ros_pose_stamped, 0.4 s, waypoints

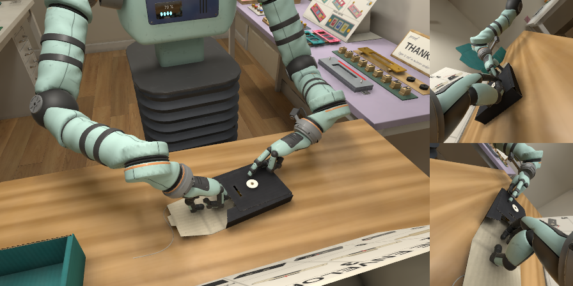R 499 -74 777, 0 3 -100, 10 99 3, 7, tips 15 26 89, 15 54 90, 5 37 60. L 462 88 794, 10 -34 -94, -27 90 -35, 0, tips 28 -65 79, 25 -94 101, 5 -34 54. Base. Camera 889 -181 1290, -74 24 -63, 32 95 -2
right_pose: {position: {x: 0.4986, y: -0.0741, z: 0.7773}, orientation: {x: 0.050, y: 0.999, z: 0.016, w: 0.001}}
right_gripper: {position: 0.0068}
right_thumb: {thumb_x: 0.0153, thumb_y: 0.0257, thumb_z: 0.0889}
right_index: {index_x: 0.0148, index_y: 0.0537, index_z: 0.0904}
right_middle: {middle_x: 0.0053, middle_y: 0.0365, middle_z: 0.0600}
left_pose: {position: {x: 0.4624, y: 0.0878, z: 0.7940}, orientation: {x: -0.142, y: 0.973, z: -0.178, w: 0.024}}
left_gripper: {position: 0.0000}
left_thumb: {thumb_x: 0.0276, thumb_y: -0.0655, thumb_z: 0.0792}
left_index: {index_x: 0.0246, index_y: -0.0945, index_z: 0.1009}
left_middle: {middle_x: 0.0046, middle_y: -0.0341, middle_z: 0.0538}
base: {forward: 0.0000, left: 0.0000, turn_left: 0.000}

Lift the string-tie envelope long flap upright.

right_pose: {position: {x: 0.5287, y: -0.0823, z: 0.8017}, orientation: {x: 0.033, y: 0.998, z: 0.049, w: 0.000}}
right_gripper: {position: 0.0102}
right_thumb: {thumb_x: 0.0146, thumb_y: 0.0238, thumb_z: 0.0898}
right_index: {index_x: 0.0143, index_y: 0.0553, index_z: 0.0912}
right_middle: {middle_x: 0.0053, middle_y: 0.0365, middle_z: 0.0622}
left_pose: {position: {x: 0.4627, y: 0.0891, z: 0.7923}, orientation: {x: -0.142, y: 0.974, z: -0.175, w: 0.024}}
left_thumb: {thumb_x: 0.0276, thumb_y: -0.0653, thumb_z: 0.0794}
left_index: {index_x: 0.0237, index_y: -0.0875, index_z: 0.1040}
base: {forward: -0.0001, left: 0.0000, turn_left: 0.000}
